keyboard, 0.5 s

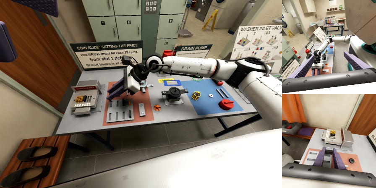R -151 363 285, -77 63 -9, -12 0 99, 31. L -120 25 128, 85 45 27, 31 -2 -95, 128. Base. Head -13 52. Camera 451, 0 78 62, 100 0 0

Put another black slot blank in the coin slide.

R> a97 r27 w1 x31
